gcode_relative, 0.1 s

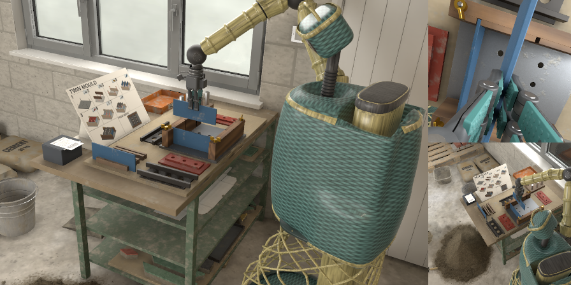R 681 -74 952, 0 0 -100, 19 -98 0, 6. Base. Camera -481 1338 1654, 54 -72 -43, -79 -61 5

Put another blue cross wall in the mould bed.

G91 G1 X-5.5 Y-14.3 Z-6.2 A0.0 B0.0 C0.0 S0.0
